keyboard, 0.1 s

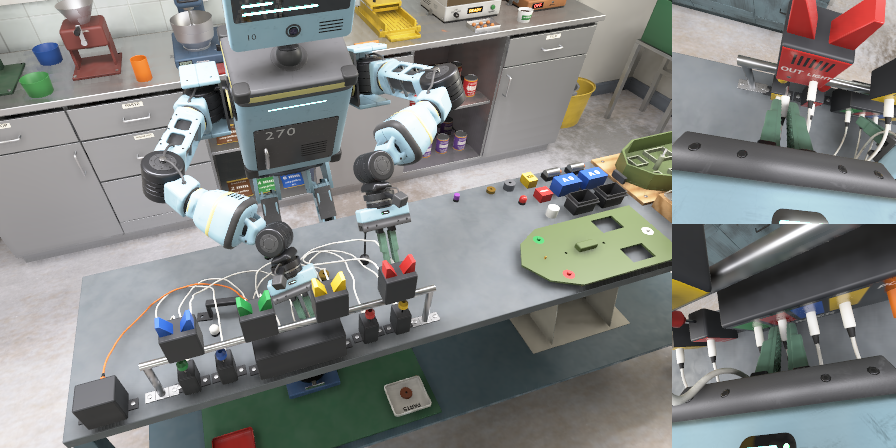R -82 897 617, 35 78 -51, -93 23 -29, 9. L 105 782 703, 18 78 -60, -96 0 -29, 9. Base. Camera 952, -2 69 72, 100 3 0

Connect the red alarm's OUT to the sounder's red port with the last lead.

R> x9 L> x9
